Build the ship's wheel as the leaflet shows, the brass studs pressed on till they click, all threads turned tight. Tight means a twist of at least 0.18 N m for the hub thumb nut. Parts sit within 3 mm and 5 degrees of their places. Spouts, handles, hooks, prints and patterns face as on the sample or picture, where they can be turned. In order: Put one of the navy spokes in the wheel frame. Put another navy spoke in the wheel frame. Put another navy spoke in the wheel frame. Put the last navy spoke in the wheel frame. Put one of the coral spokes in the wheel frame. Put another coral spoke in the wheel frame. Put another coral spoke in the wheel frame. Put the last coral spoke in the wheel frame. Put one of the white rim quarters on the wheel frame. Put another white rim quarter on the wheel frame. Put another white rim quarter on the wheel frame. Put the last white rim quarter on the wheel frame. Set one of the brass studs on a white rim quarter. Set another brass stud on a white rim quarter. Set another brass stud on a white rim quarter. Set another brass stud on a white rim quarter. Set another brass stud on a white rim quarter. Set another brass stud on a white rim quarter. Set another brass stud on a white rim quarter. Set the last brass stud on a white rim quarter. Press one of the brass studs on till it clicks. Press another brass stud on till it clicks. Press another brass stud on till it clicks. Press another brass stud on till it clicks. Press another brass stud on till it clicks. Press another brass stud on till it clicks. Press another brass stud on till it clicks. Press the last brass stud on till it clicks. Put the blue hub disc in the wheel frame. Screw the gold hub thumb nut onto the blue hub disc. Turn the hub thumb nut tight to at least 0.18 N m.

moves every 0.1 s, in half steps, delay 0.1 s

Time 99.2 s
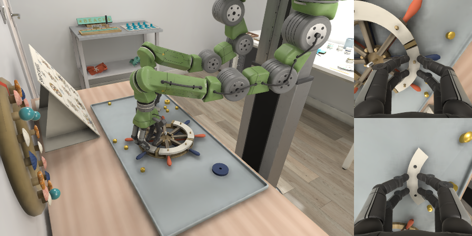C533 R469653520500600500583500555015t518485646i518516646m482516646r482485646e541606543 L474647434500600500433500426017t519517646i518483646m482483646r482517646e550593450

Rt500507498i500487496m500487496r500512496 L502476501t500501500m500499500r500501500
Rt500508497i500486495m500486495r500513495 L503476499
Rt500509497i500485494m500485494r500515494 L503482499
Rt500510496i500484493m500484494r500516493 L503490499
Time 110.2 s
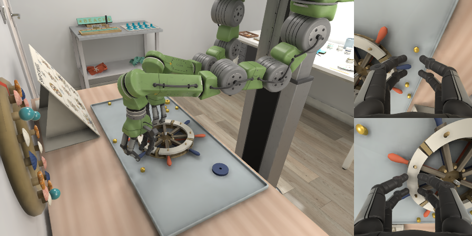C533 R479647473500600500548500412023t518481646i518519646m482519647r482481647e533603525 L470642414500600500429500429025t519521646i518480647m482480647r482520646e542582440

R505472503500498500500i500501500m500501500
R505472511500494500500
R512480537500482500500
R521492569500468500500
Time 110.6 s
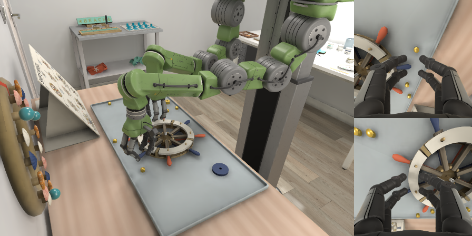C533 R480642476500600500553500415025t518479647i518520646m482520647r482480647e535601527 L470642413501600500429500430025t519521646i518480647m482480647r482520646e542582440

R531500595501454498500
R535500607501448498500e555510562 Le497496498
R532508600501450498500e552518556
R526518584503458499500
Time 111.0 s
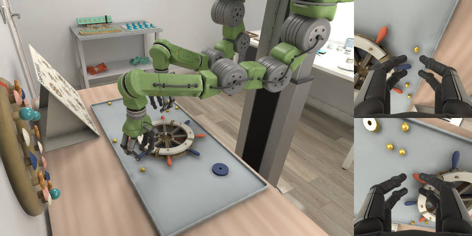C533 R486642497500600499578500438025t518479647i518520646m482520647r482480647e546603540 L470642414500600500429500430025t519521646i518480647m482480647r482520646e542581440

R517520554503472499500
R510518528501486498500
R505510511
R504502505
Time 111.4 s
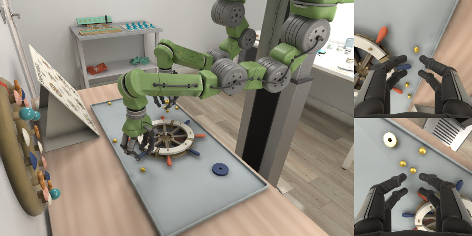C533 R489646504501600500586499449025t518479647i518520646m482520647r482480647e551604544 L470642414501600500429500430025t519521646i518480647m482480647r482520646e542581440

R503498502502500501500
R502498501
hold
hold
hold
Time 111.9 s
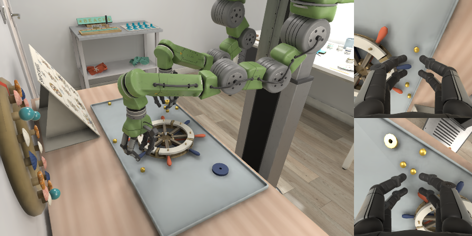C533 R489646505500600501586500449025t518479647i518520646m482520647r482480647e551604544 L470642414500600500429500430025t519521646i518480647m482480647r482520646e542581440

hold
R503510499499500502500
R503522499 Le498490499
R500530500
R500532500
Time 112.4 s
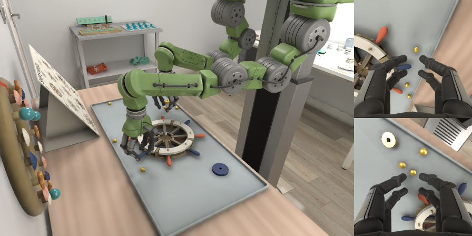C533 R489649504500600500586500449025t518479647i518520646m482520647r482480647e552606544 L470642414501600500429500430025t519521646i518480647m482480647r482520646e542580440

R502528501
R503520499e503502502
R503512499
R502508501
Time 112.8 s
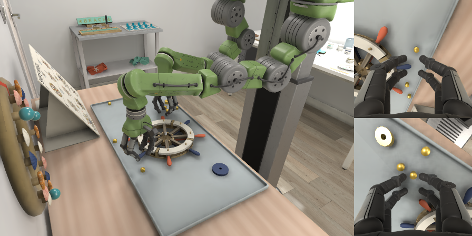C533 R488654504500600500586500449025t518479647i518520646m482520647r482480647e552608545 L470642413500600500429500430025t519521646i518480647m482480647r482520646e542580440

hold
hold
R502500501500498500500
hold
hold
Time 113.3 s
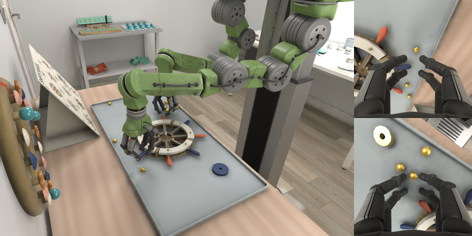C533 R488654504500600500586500449025t518480647i518520646m482521647r482480647e552608545 L470642414500600500429500430025t519521646i518480647m482480647r482520646e542580440

Rt500504500i500498500m500497500r500503500
Rt500506500i500496500m500495500r500505500
Ri500496500r500506500
Rt500506499i500496500m500495500r500506500
Rt500507499i500495500m500495500r500506500
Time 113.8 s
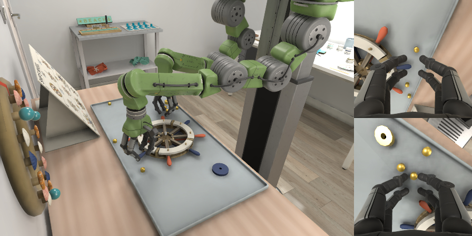C533 R488654504499600500586501449018t518483647i518517646m482516647r482485647e552608545 L470642414500600500429500430025t519521646i518480647m482480647r482520646e542580440

Rm500495500r500506500
Rt501500500i500501500m500495500r500506500
Rt500499500m500495500r500507500
Rm500495500r500506500
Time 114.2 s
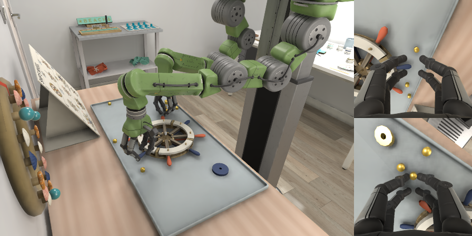C533 R488654504499600500586501449014t519486647i518516647m482511647r482490647e552608545 L470642414500600500429500430025t519521646i518480647m482480647r482520646e542580440

Ri500499500m500495500r500506499
Rt500504499i500496499m500497499r500506498
Rt500508497i500489497m500492496r500511495
Rt500512495i500484493m500486492r500517491
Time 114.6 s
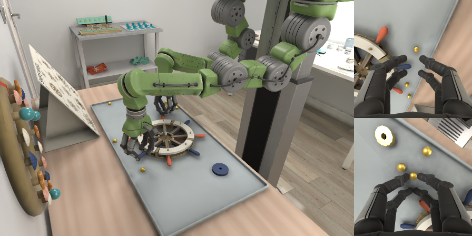C533 R488654504499600500586501449013t518487647i518516647m482506647r482493647e552608545 L470642414500600500429500430025t519521646i518480647m482480647r482520646e542580440

Rt500512495i500482493m500485492r500518491
Rt500512495i500483493
Rt500510496i500486495m500488494r500514493
Rt500507498i500491497m500493497r500509496
Rt500505498i500493498m500495498r500507497
hold
R503498499
R503486499
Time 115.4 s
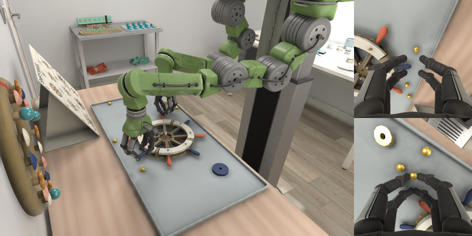C533 R488654504500600500586500449011t518488647i518515647m482506646r482494646e552608545 L470642414500600500429500430025t519521646i518480647m482480647r482520646e542580440

R503470499i500492497
R502450494
R499440483
R498450453
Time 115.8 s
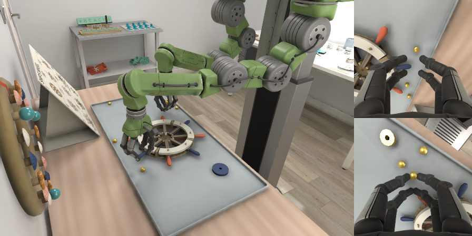C533 R488646503500600500586500449011t518488647i518515647m482506646r482494646e551603544 L470642414500600500429500430025t519521646i518480647m482480647r482520646e542580440

R493468423
R490484402
R491494398t500506498i500491497m500493497r500508496
R494498407t500507497i500489496m500491496r500510495
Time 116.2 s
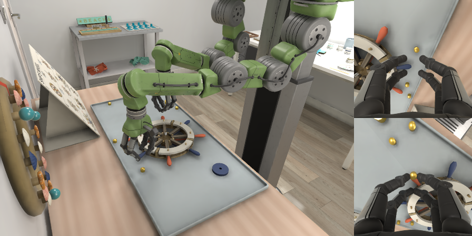C533 R486642484500600501586501449011t518488647i518515647m482506646r482494646e541601534 L470642414500600500429500429025t519521646i518480647m482480647r482520646e542580440

R496498423497500501500t500509496i500488495m500490495r500512494
R497498450t500510496i500486495m500488495r500513494
R499498476t500511496i500485494m500487494r500514493
R500498493t500511495i500484493m500486493r500515492
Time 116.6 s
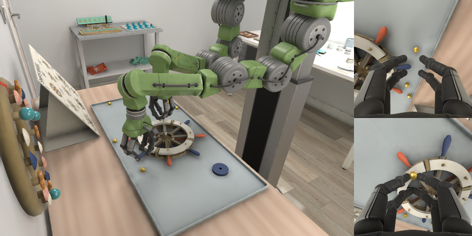C533 R485641473500600500586500449011t518488647i518515646m482506646r482495646e537601526 L470642413500600500429500430025t519521646i518480647m482480647r482520646e543580440

hold
hold
Rt500507497i500489496m500491496r500510495
Rt500505498i500492497m500494498r500507497
hold
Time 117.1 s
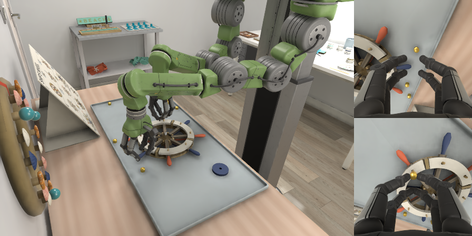C533 R485641472500600500586500449011t518488647i518515646m482506646r482494646e537601526 L470642413500600500429500430025t519521646i518480647m482480647r482520646e543580440

hold
R502500504
hold
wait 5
R501510498 L500516493
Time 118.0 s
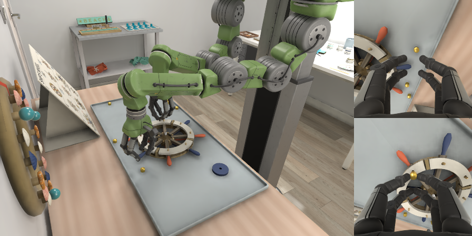C533 R485642473500600500586500449011t518488647i518515646m482506646r482494646e537601526 L470642414500600500429500430025t519521646i518480647m482480647r482520646e543580440

R501520498 L500534486500502500500
R501522498 L499548487
R501516498500500500500 L500548493
R503512499 L501536498
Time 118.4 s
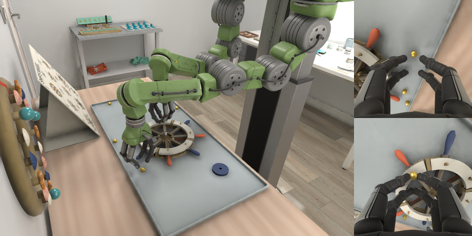C533 R485646472500600500586500449011t518488647i518515646m482506646r482494646e537603526 L469651411501600500428501430025t519521646i518480647m482480647r482520646e541583438

R503506502 L503520499
L503510502
R502500501 L503508502
hold
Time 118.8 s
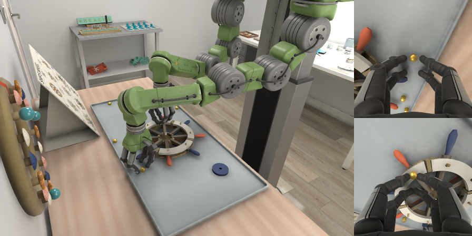C533 R485647472500600500586500449011t518488647i518515646m482506646r482494646e537604526 L469654411501600500428500430025t519521646i518480647m482480646r482520646e541585438

hold
R502498501t500504499i500494498m500495498r500506498 Lt500498500i500503500m500502500r500498500
R502496501t500501499i500498499m500498499r500502499 Lt500496500i500505500m500505500r500496500
R502494501t500499500i500501500m500501500r500499500 Lt500496500
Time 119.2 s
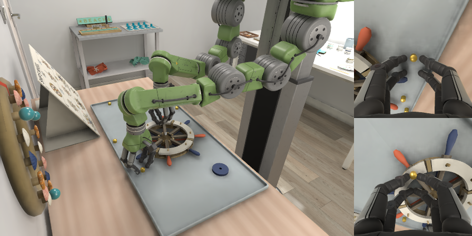C533 R485647472500600500586500449012t518487647i518515646m482507646r482494647e537604526 L469654411501600500428500430021t519519646i518482647m482480647r482519646e541584438

R502492501 Lt500496500i500505500m500505500r500496500
R502488501t500498500i500502500m500502500r500498500 Lt500496500i500505500m500506500r500496500
R502484501t500498500i500502500m500503500r500498500 Lt500496500i500505500m500506500r500496500
R500480500t500495500i500506500m500508500r500493500 Lt500501500i500501500m500507499r500496500
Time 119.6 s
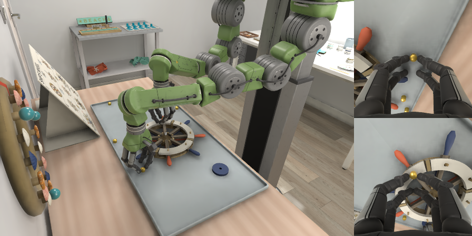C533 R485644472500600500586500449016t518485647i518517646m482509646r482492647e537603526 L469654411501600500428501430013t519515647i518486647m482482648r482514646e541584438

R500482500m500510500r500489500 Lt500501500i500500499m500508499r500496500
R500486500i500503500 Lm500507499r500496500
R503492499i500499500m500505500 L503500499m500506500r500496500
Rr500497500 Lm500506500r500495500
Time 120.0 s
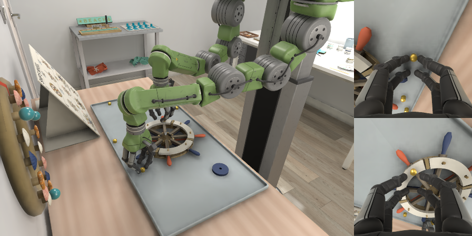C533 R485642472500600500586500449025t518481647i518521647m482518646r482482647e536601526 L469654411501600500428501430015t519516647i518485646m482488647r482510646e541584438

R502498501i500498500 Lm500506500r500495500
Lt500499500m500505499r500498500
Lt500494498i500507498m500509496r500495497
Lt500489496i500513495m500514493r500489494
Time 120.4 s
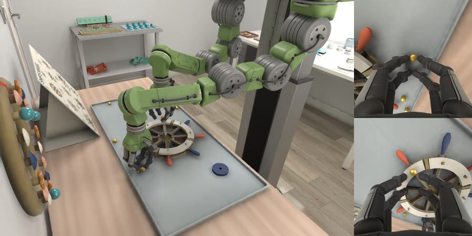C533 R485641472500600500586500449023t518481647i518520646m482519646r482481647e536601526 L469654411501600500428501430013t519515647i518486646m482492647r482506646e541584438

Lt500487495i500517493m500517491r500485492
R502498504 L502496501e498490499
R502498511 L503484502t500489496i500517493
R502498526 L503466502
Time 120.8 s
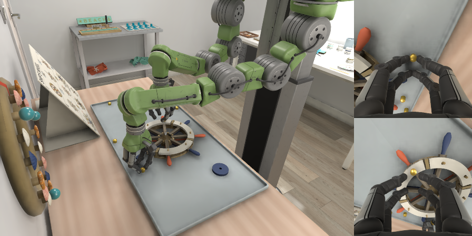C533 R485641473500600500586500449023t518481647i518520646m482519646r482481647e537601527 L469653411501600500428500430010t519513646i518487646m482494646r482505645e541583438

R505500551 L508450506e508496503
R504498574 L515440514e514502507
R503498590 L534450532
R502498595 L554466550500500500500
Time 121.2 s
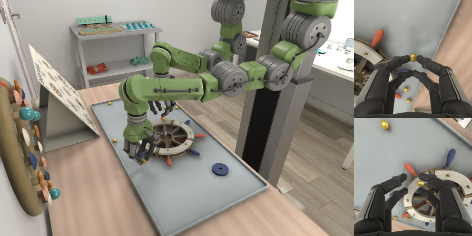C533 R485641487500600499586500449023t518481647i518520646m482519646r482481647e542601535 L472643414500600500428500430010t519514647i518487646m482494646r482505645e545584440

R502502595 L569486562
R503502590503502499500e530508534 L571496563
R502510580e513510516 L565500557e562518533
R502516566 L553502547e549508527
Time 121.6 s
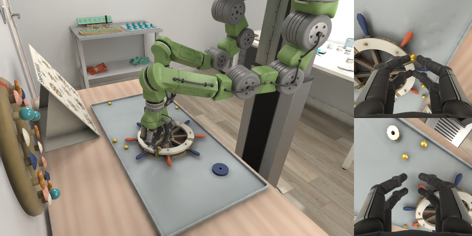C533 R486642505500600500586500448023t518481647i518520646m482519646r482481647e549602543 L486641426499600499428499430010t519514647i518487646m482494646r482505645e559590448

R502520544 L535502530
R502518523 L520502518
R502510508
hold
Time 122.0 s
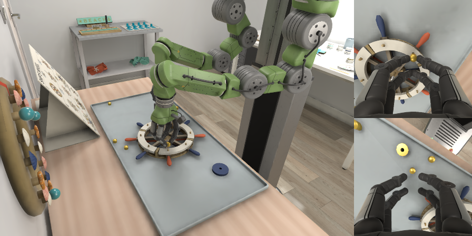C533 R486646512500600500586500449023t518481647i518520646m482519646r482481647e552605545 L491641431500600500428500430010t519514647i518487646m482494646r482505645e564591451

hold
hold
hold
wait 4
R500510500 L502512501
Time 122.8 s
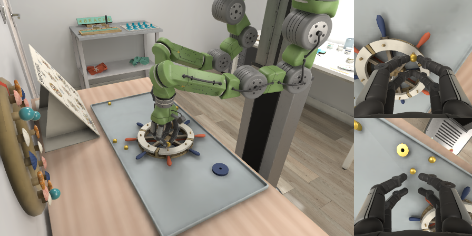C533 R486646512500600500586500449023t518481647i518520646m482519646r482481647e552604545 L491641431500600500428500430010t519514647i518487646m482494646r482505645e564591451

R499522502 L502524501
R500530500 L502524501
R500530500499498502500 L502516501
R502526501 L502510501
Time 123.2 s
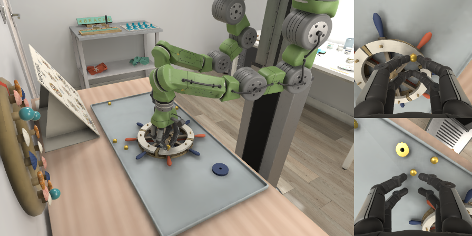C533 R485650511500600500586500449023t518481647i518520646m482519646r482481647e552608545 L490645431500600500428500430010t519514647i518487646m482494646r482505645e564593451

R503520502 L502508501
R502512501 L502504501
R502506501
R502502501
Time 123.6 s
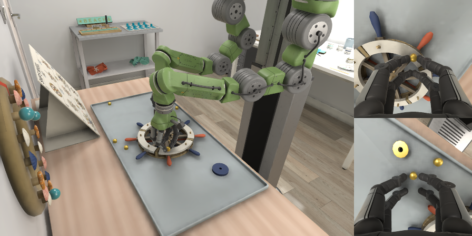C533 R485654512500600500586500449023t518481647i518520646m482519646r482481647e552610546 L490647431500600500428500430010t519514647i518487646m482494646r482505645e564594451

hold
hold
Rt500506500i500495500m500496500r500505500 L502498501t500494498i500508497m500508497r500493497
L502496501t500499500i500501500m500501500r500499500
Ri500495500m500496500r500505500 L502494501t500501500i500499500m500499500r500501500
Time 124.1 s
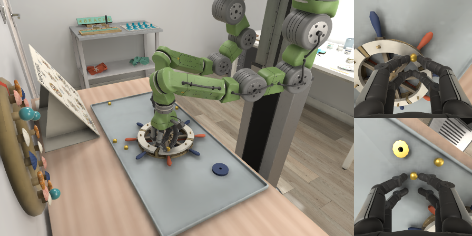C533 R485654512499600500586500449017t518484647i518517647m482516646r482484647e553610546 L490647431500600500428500430012t519514647i518487646m482493646r482505646e564594451

Rt500507499i500495500m500496500r500506500 L503492499t500501500i500498500m500499500r500502500
Rt500507499i500495500m500496500r500505500 L503488499t500502499m500498499r500502499
Rt500502499i500500499m500496500r500506500 L503484499t500503499i500498499m500498499r500503499
Ri500500499m500496500r500506499 L502480501t500506500i500494500m500490500r500511501
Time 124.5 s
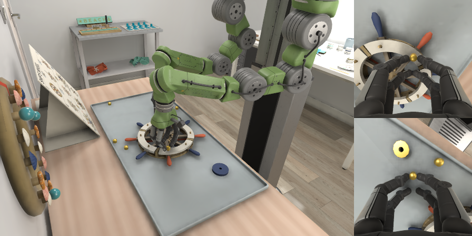C533 R485654512499600500586500449013t518486648i518515647m482512646r482490647e553610546 L490645431500600500428500430016t519517646i518485646m482491646r482508645e564593451

Rm500496500r500506500 L502480501t500503500i500495500
Rm500496500 L502486501t500501500i500497501m500492501r500509501
Rm500495500r500503500 L502492501
Rt500501500m500495500
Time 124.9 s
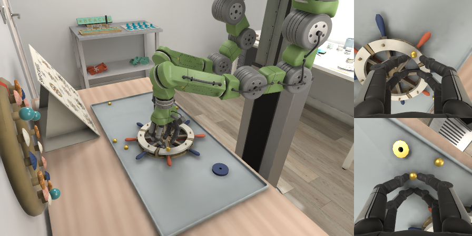C533 R485654512500600500586500449014t518486647i518516647m482508647r482494647e553610546 L491642431500600500428500430024t519520647i518480647m482482646r482518646e564592451

Rt500504499i500495499m500496498r500505498 Lm500499500
Rt500508497i500489496m500491495r500512494
Rt500512495i500483493m500485492r500518491
Rm500485492r500517491
